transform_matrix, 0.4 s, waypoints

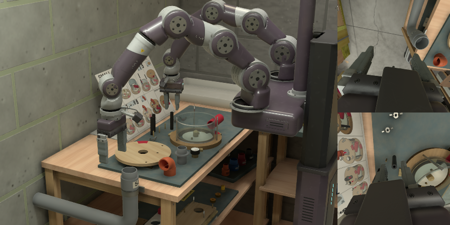R 530 -152 117, 3 -10 -99, -97 -26 0, 35. L 398 504 179, 0 0 -100, 0 -100 0, 94. Base. Camera -494 1801 876, 44 -83 -34, -88 -47 0
right matrix: 0.256 -0.966 0.026 0.530 -0.961 -0.257 -0.099 -0.152 0.103 0.001 -0.995 0.117; gripper: 0.035
left matrix: 1.000 0.000 -0.002 0.398 0.000 -1.000 -0.002 0.504 -0.002 0.002 -1.000 0.179; gripper: 0.094
base: 0.000 0.000 0.000

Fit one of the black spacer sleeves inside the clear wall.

right matrix: 0.255 -0.966 0.031 0.529 -0.960 -0.257 -0.109 -0.151 0.113 -0.002 -0.994 0.086
left matrix: 1.000 0.000 -0.001 0.398 0.000 -1.000 -0.001 0.504 -0.001 0.001 -1.000 0.179
